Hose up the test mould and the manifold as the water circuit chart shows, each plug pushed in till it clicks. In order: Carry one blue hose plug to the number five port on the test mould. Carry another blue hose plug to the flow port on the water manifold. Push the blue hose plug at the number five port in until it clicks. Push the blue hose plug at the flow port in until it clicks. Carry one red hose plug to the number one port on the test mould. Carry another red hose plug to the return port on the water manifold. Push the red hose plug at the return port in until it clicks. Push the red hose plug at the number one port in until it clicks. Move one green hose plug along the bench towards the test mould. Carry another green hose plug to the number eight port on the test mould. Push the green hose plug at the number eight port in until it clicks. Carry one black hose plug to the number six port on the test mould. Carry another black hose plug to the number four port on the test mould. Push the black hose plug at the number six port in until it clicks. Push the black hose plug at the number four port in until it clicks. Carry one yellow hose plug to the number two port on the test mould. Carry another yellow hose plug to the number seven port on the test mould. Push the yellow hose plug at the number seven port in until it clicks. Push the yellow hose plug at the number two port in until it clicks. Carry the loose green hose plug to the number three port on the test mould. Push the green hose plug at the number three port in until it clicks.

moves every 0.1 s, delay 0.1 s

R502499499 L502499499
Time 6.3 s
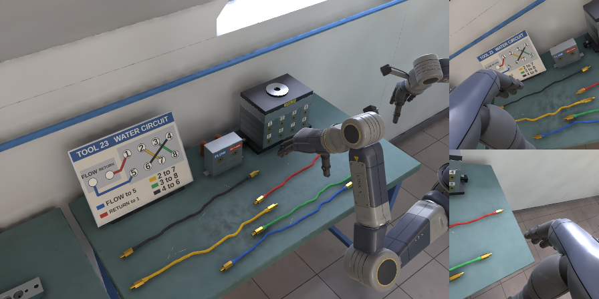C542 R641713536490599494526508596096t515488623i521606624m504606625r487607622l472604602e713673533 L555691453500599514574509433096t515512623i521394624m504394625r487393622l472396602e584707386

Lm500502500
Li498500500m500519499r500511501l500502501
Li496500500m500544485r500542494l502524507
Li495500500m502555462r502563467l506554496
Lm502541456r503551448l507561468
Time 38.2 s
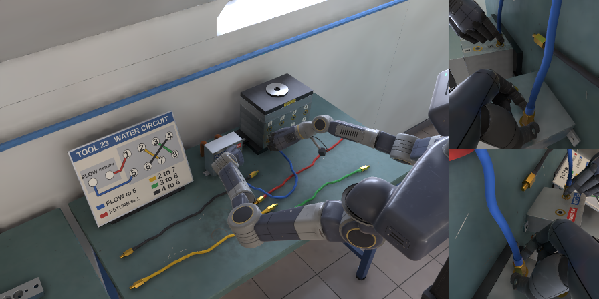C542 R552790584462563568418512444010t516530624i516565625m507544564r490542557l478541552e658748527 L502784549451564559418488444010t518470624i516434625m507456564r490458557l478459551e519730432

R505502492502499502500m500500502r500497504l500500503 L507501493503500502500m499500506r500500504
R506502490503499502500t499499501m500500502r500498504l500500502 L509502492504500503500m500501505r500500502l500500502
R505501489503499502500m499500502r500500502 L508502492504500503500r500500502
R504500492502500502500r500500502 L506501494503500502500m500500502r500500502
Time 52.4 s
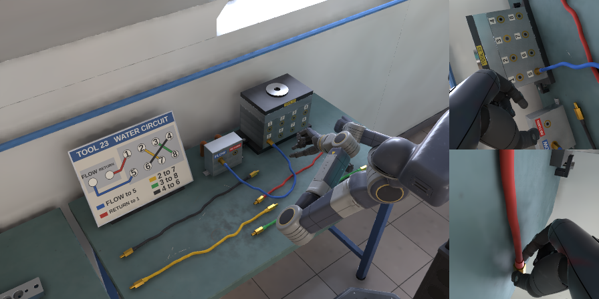C542 R638801615564558551432511572005t515533625i515564626m506543574r490540566l478540559e691771533 L565761540420558514475488404018t515477625i515430625m506457574r490460566l479461560e555754451

Rt502520492i504479492m500500498r500500497l501500498
Rt504532485i506469485m500500497
R502501499t504534483i506467483m500500497r500500497l501500497
Rt504533484m500500497r500500497
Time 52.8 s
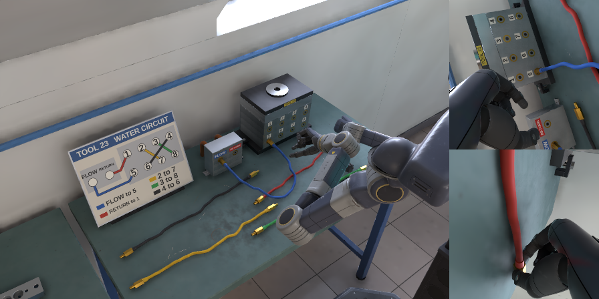C542 R638801615564558551432511572002t515535624i516561625m506543572r490540564l479540557e691771533 L565761540420558514475488404018t515477625i515430625m506457574r490460566l479461560e555754451

Rm500500497r500500497l500500498
R501496499i506467483m500500497r500500497l500500498
R501485499m500500497r500500497l500501498
R503473501t503530486i505470485m500500497l500501498 L503499502
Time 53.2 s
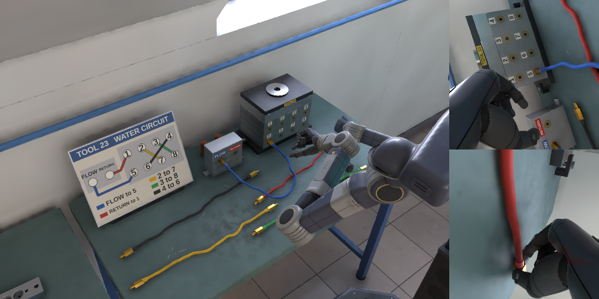C542 R638800615564558551432512572001t516536624i516561625m507544568r490540560l479540555e691771533 L565761540420558514475488404018t515477625i515430625m506457574r490460566l479461560e555754451

R506468502t502522491i503478491m500500497r500501497l500501498 L506499505
R510464505t501515495i502485495m500500497l500501498 L511499510
R513462509m500500497l500501498e503495513 L516499517
R516460511m500501498r499501498e504493515 L518500521
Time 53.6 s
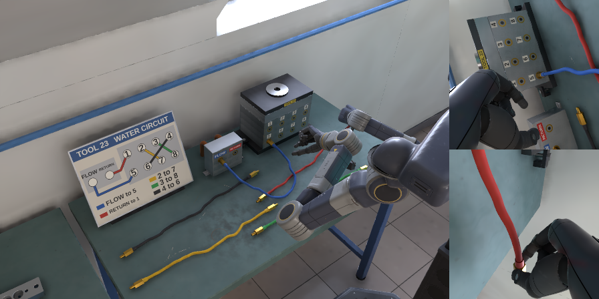C542 R640788616564558551432512572002t516535624i515561625m507544565r490541558l478541552e692770534 L567761543420558514475488404018t515477625i515430625m506457574r490460566l479461560e556754455

R517460511 L519501521
R515460509 L517503518
R513460507r500502500 L515507515500499500500
R510464505 L511508513500495500500
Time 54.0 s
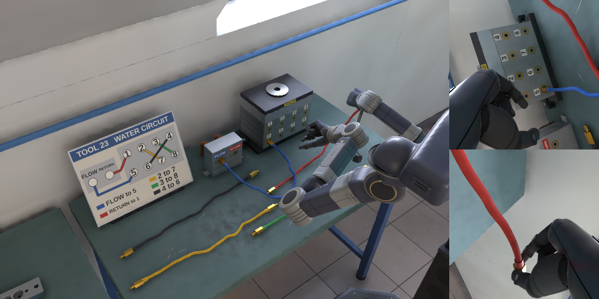C542 R648768622564558551432512572003t516535624i515561625m507545563r490542556l478542551e693767541 L575762553419558513475488404018t515477625i515430625m506457574r490460566l479461560e559753468

R507471504 L508507510501488500500
R505476503 L506507509501483500500
R505476503 L506508508500482500500
R505475502 L506509507500482500500
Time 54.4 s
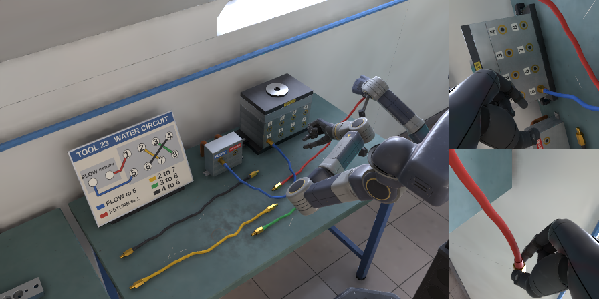C542 R650757623564558551432512572003t516535624i515561625m507545563r490543556l478542551e692763547 L578765557418558501491488401018t515477625i515430625m506457574r490460566l479461560e565753478

R504475501 L505510506501482500500
R504475501 L504511505501482500500
R503474501 L503511505500482500500
R503473501 L503511506500482500500
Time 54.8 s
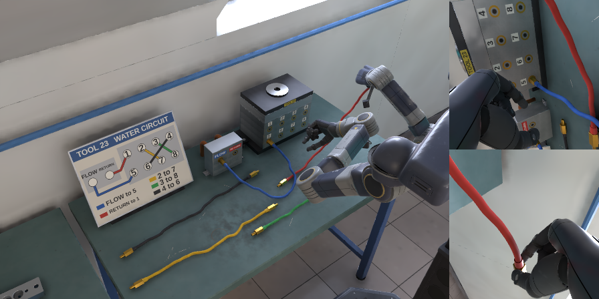C542 R653745625564558551432512572003t516535624i515561625m507545563r490543556l478542551e690759552 L581771559422558475522488403018t515477625i515430625m506457574r490460566l479461560e574752489

R503473501t501518494i503483494e497485517 L503512505500482500500
R503474500t501521492i503480492e498485517 L502512505500482500500
R503474500t502525490i504476490 L502512505500483500500
R503474501t502528488i505473488 L502511504501483500500
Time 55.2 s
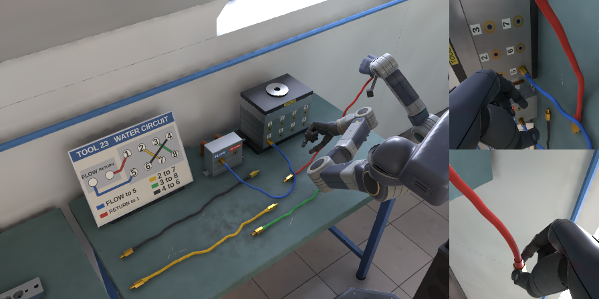C542 R654734626564558551432512572003t516535624i515561625m507545563r490543556l478542551e689753559 L582776562432558454548488413018t515477625i515430625m506457574r490460566l479461560e584749498

R503476500t503531486i505470486 L502511504501484500500
R502480500t504533484i502467483 L502509503500487500500
R501486499 L501506501500491500500
R501491499i506468484 L500503500501495500500
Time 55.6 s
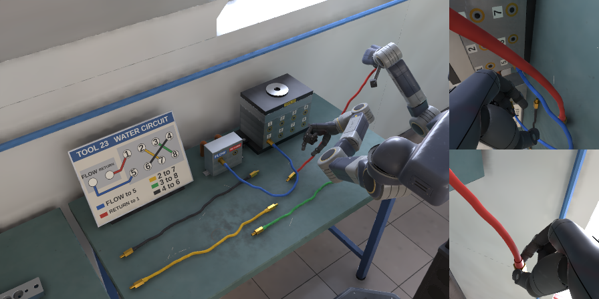C542 R655726627564558551432512572002t515536624i516561625m507545563r490543556l478542551e687747565 L583780563443557441565488425018t515477625i515430625m506457574r490460566l479461560e593745505

hold
hold
hold
hold
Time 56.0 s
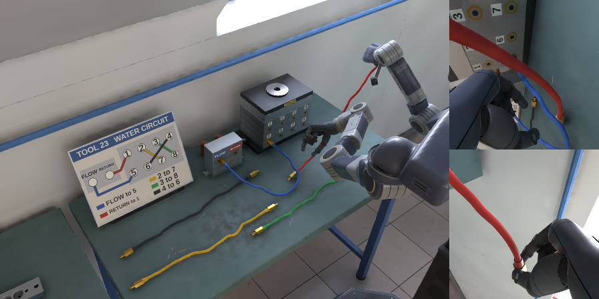C542 R655724627564558551432512572002t516536624i516561625m507545563r490543556l478542551e687746566 L584781563446558439568488428018t515477625i515430625m506457574r490460566l479461560e594744506

hold
hold
L499499498
hold
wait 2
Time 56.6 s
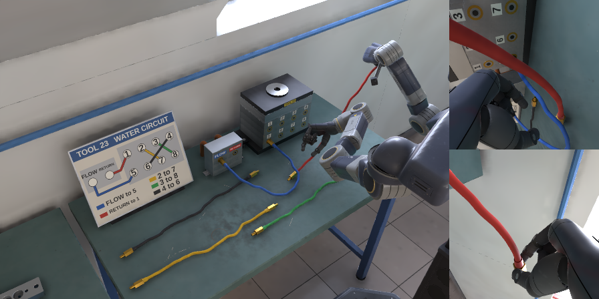C542 R655724627564558551432512572002t516536624i516561625m507545563r490543556l478542551e687746566 L583781563445558439568488428018t515477625i515430625m506457574r490460566l479461560e594744506

hold
hold
hold
hold
R506505502
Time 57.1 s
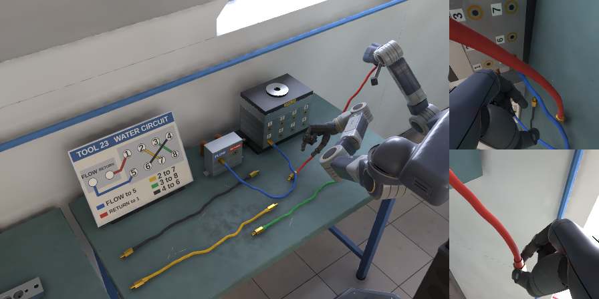C542 R655724627564558551432512572002t516536624i516561625m507545563r490543556l478542551e687746566 L583781563445558439568488428018t515477625i515430625m506457574r490460566l479461560e594744506

R513513507
R520521512
R525527516
R529531518
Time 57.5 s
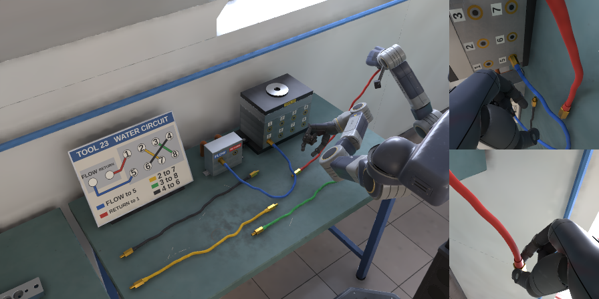C542 R662731631564558550432512572002t516536624i516561625m507545563r490543556l478542551e691750563 L583781563445558439568488428018t515477625i515430625m506457574r490460566l479461560e594744506

R530533519
R527535518
R525537516
R521536513
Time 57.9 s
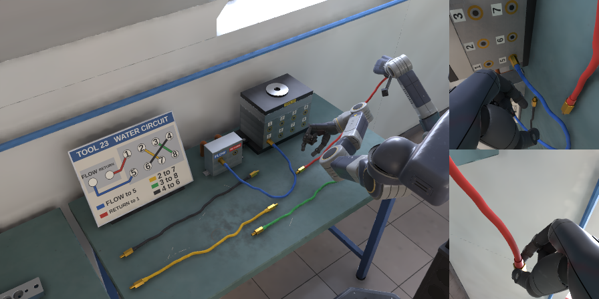C542 R674746640564558550432512572002t516536624i516561625m507545563r490543556l478542551e699758554 L583781563445558439568488428018t515477625i515430625m506457574r490460566l479461560e594744506

R518535511
R515536510
R514537509t503526488i504474488m500501499r500500499
R512538508t502520492i503480492l500500499e506507486
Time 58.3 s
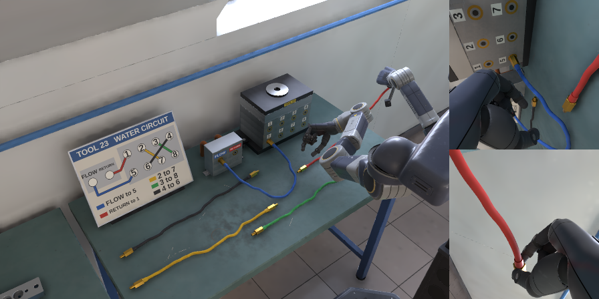C542 R682763646564558550432512572002t516536624i516561625m507545563r490543556l478542551e702764545 L583781563445558439568488428018t515477625i515430625m506457574r490460566l479461560e594744506

R511538507t502523490i503476490
R511536506t502520492i502479492
R509534505t502523490i502476490
R507527504t503527488i501473487
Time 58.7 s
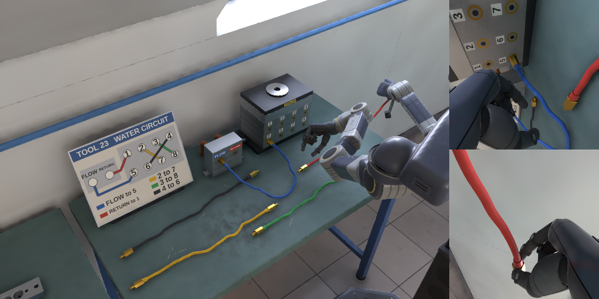C542 R687780650564558550432512572003t516536624i519561626m507546562r490543555l478542550e704767539 L583781563445558439568488428018t515477625i515430625m506457574r490460566l479461560e594744506

R505519503t503525489i500474488
R503509501t504521492i498477490
Rt504515495i501484494
hold
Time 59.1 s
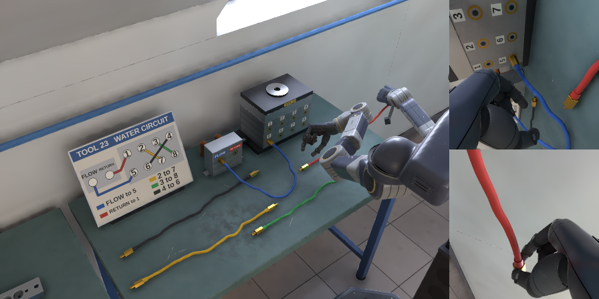C542 R689787651564558550432512572003t517536624i517561625m507546562r490543555l478542550e704768537 L583781563445558439568488428018t515477625i515430625m506457574r490460566l479461560e594744506

Ri501485495
Rt500516494
hold
R499498498
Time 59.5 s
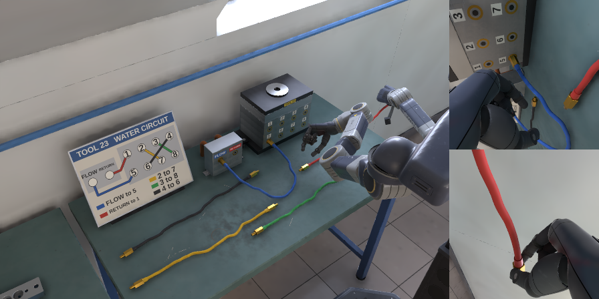C542 R689787651564558551432512572003t519535624i516561625m507546562r490543555l478542550e704768537 L583781563445558439568488428018t515477625i515430625m506457574r490460566l479461560e594744506

hold
R499498498
Rt498515495
hold
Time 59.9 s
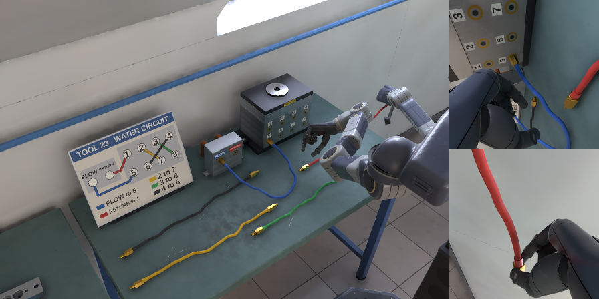C542 R689787651564558551432512572003t519535624i515561625m507546562r490543555l478542550e704768537 L583781563445558439568488428018t515477625i515430625m506457574r490460566l479461560e594744506

hold
hold
L501509498500502500500
L502519498500505500500
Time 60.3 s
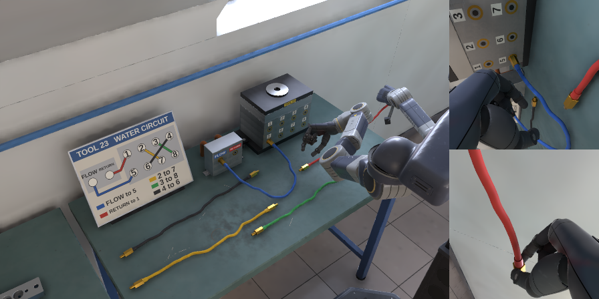C542 R689787651564558551432512572003t517535624i515561625m507546562r490543555l478542550e704768537 L583782563445558440568488427018t515477625i515430625m506457574r490460566l479461560e594744506

L503526498500507500500
L503529499500507500500
L502526499
L501521499
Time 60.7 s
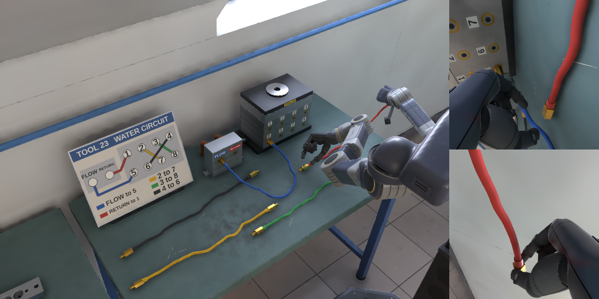C542 R689787651564558551432512572003t517535624i515561625m507546562r490543555l478542550e704768537 L585794563440557444561488422018t515477625i515430625m506457574r490460566l479461560e595748503

L500518499
L500516498
L500509498
hold
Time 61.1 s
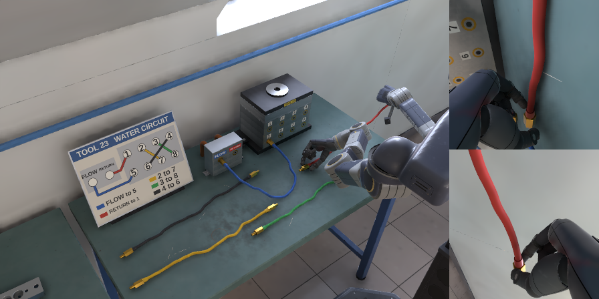C542 R689787651564558551432512572003t517535624i515561625m507546562r490543555l478542550e704768537 L585801564439557445561488421018t515477625i515430625m506457574r490460566l479461560e598749502

L500501498500501499500
Rt498515495l500500501
hold
Lt500495500i501503501
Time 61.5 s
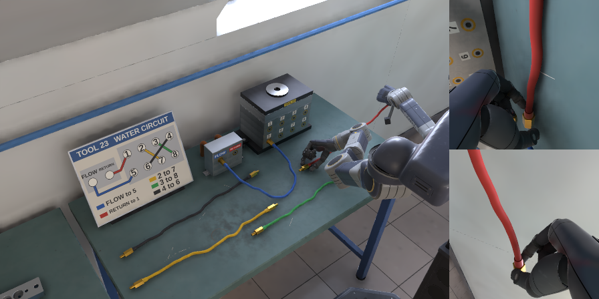C542 R689787651564558551432512572003t517535624i515561625m507546562r490543555l478542550e704768537 L585801564439557445560488421018t515477625i515430625m506457574r490460566l479461560e598749502

Lt500494500i501504501
Lt500494499i501504500
Lt500494500i501507500
Li501508500
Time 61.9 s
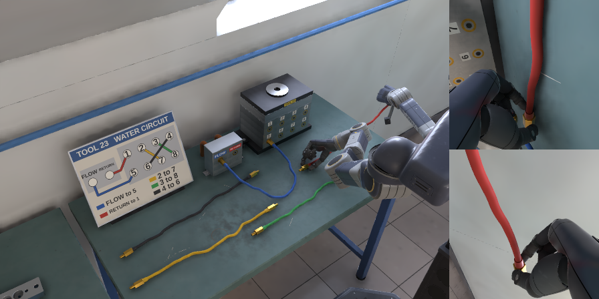C542 R689787651564558551432512572003t516535624i515561625m507546562r490543555l478542551e704768537 L585801564439557445560488421012t515471624i514431626m506457574r490460566l479461560e598749502

hold
Lt499495500i501509499
Lt500495500i502510499
Lt500498499i501506498
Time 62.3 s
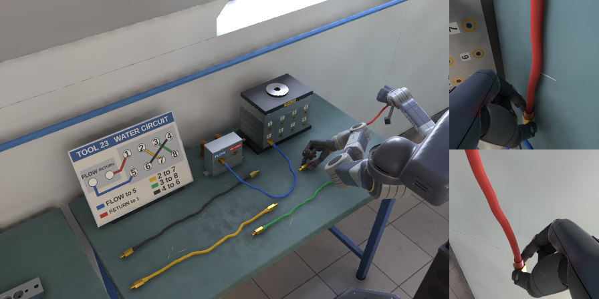C542 R689787651564558551432512572003t515535624i515561625m507546562r490543555l478542551e704768537 L585801564439557445560489421005t515467625i515436627m506457574r490460566l479461560e598749502

Lt502486495i503517494m500500499r500500498l500500499
Lt503473488i505529487m500500497r500500497l500500497
Lt504465483i507535483
L500501498m500500497r500500497l501500497
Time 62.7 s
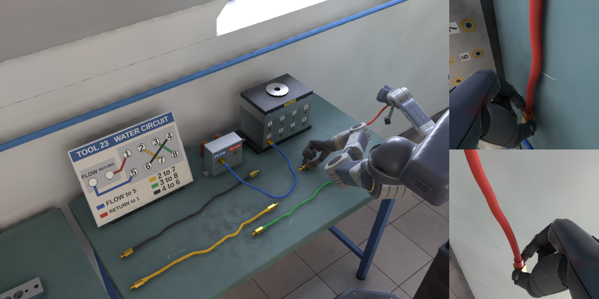C542 R689787651564558551432512572003t515535624i515561625m507546562r490543555l478542551e704768537 L585801564439557445560488421002t516465624i516439626m506457572r490460564l479461558e598749502

Lt504468484i506535482m500500497r500500497l501499498
L500499498i507534482m500500497l501499498
L500490498m500500497r500500497l500500498e494496502
R499498498 L499478498
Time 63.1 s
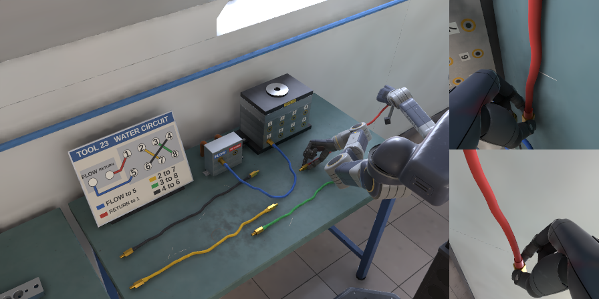C542 R689787651564558551432512572003t515535624i515561625m507546562r490543555l478542551e704768537 L585801564439557445560488421001t516464624i515439626m507456569r490460561l479460555e598749502

R496495496 L498469497500501500500t503471486i506531485m500500497r500500497l500500498
R492490492500498500500 L497466496500502500500t501478491i504525490m500500497r500499497l500499498
R483480484500494500500 L493463493500506500500t500486495i503517494m500500497l500499498
R475471477500490500500 L489461491500511500500m500500497l500499498
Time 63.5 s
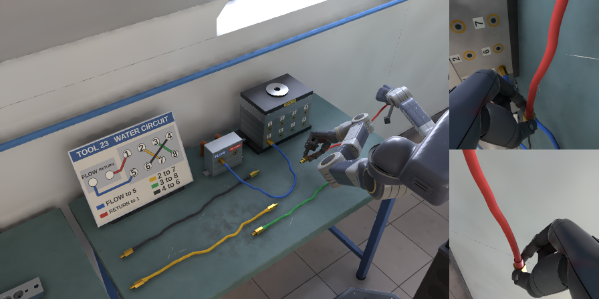C542 R686784649563558552430512571003t515535624i515561625m507546562r490543555l478542551e703768537 L584788563438558447558488419002t517465624i519439626m507456565r490459558l479460552e593748502

R470466473500488500500t501517494i503483494l501500500 L486461488500513500500t500483494i499519492m500499498r499499499
R468466472500488500500t501521492i504479492 L485462488500513501500t501479492i502522491l500499499
R466469471500488500500t501524490i504476490 L485466488500513501500t502475490i504525489r499499499e472498486
R465472470500488500500t502527488i504473488 L485471488499514500500t502477491i504523491r500498499
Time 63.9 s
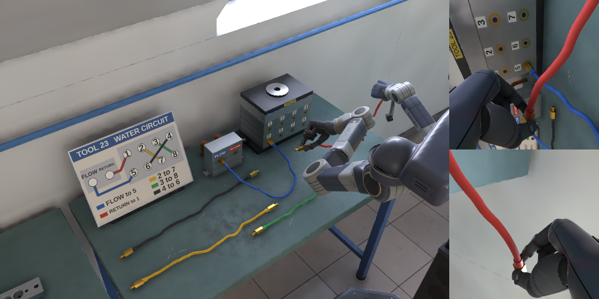C542 R673770638552558563419512557003t515535624i517561626m507546562r490543555l478542551e703770534 L577771559428558461541489409003t516466624i515440626m507456563r490458556l478458551e580750495

R463477468500486500500t503530486i502470485 L484476488499515500500t501480493i503519493m500499499
R461482467500485500500t507532484i500468482e499500500 L483481487500517500500t501484495i500516494
R460486466500485500500t510532485 L482486486500517500500
R460489465500485500500t511532484i504468483 L482490485500517500500
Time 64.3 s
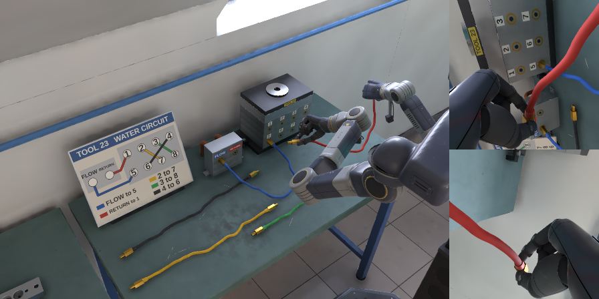C542 R656761625538558572408512539001t510536623i517560625m507546562r490543555l478542551e702770533 L570761555421558479517488402004t516466624i516440626m507455562r490457556l478458551e568750486

R460492465500485500500t511530486i504472486 L482492485500517500500m500500501
R460493466500485500500t509528488i504475489 L481493486500517500500
R460493466499485500500t506520492i502483493l500500499 L481493486500517500500e483503459
R460493466499484500500t502516494i502487495 L482492486500517500500t502482493i503518493e485500458
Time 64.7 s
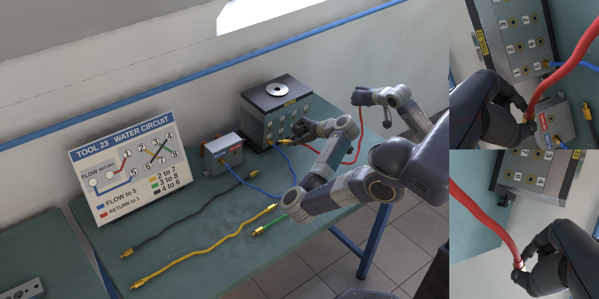C542 R637758610520557579402512517003t518535624i516560625m507546562r490543555l478542551e700771532 L562758550418558500491488401004t516466625i516440626m507455563r490457556l478458551e560753469

R460492466500484500500t499516494i502487496 L482492486500517500500t502478491i503521491e488499457
R460492466500485500500 L482493486500517500500t503475490i504524490
R460492467500485500500 L481493486500517500500t503472488i505527488
R460492467500485501500i503484494l501500501 L481493486500517499500t503469486i506530486
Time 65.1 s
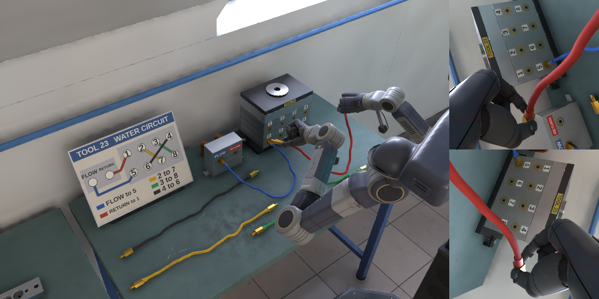C542 R618755596502558582401512493003t518536624i515562626m507546562r490543555l478542550e697770535 L554755545421557522466488407003t517466624i515440625m507455563r490457556l478458551e554753450

R461493467500485501500t500516494i503482493e489491518 L481493486500517499500t503466483i507533483
R461493467500484500500t500514495i503484494 L481493487500517500500
R461493467500484500500t500516494i503483494 L481492487500518500500
R461493467499484500500t500520492i504480492 L481493487500518500500
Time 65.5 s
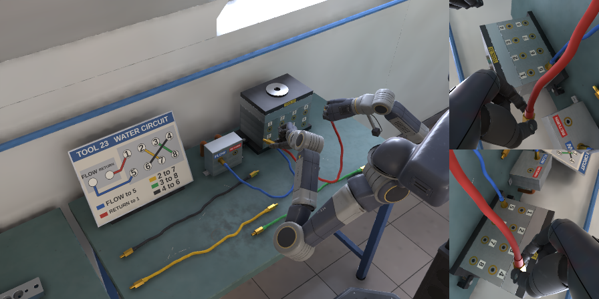C542 R602752583485557580404512473003t518535624i515561625m507546562r490543555l478542551e692766543 L546752541428557539445488417002t517465624i516440625m507455563r490457556l478458551e551748432

R461495469499484501500t500524490i504477490 L481495488500518499500
R462498473500485501500t501527488i504473488 L480499490500517499500
R466507481500487500500t502530486i504470486 L481507496500515500500
R470516490500489500500t503533484i505468484 L482516503500512500500
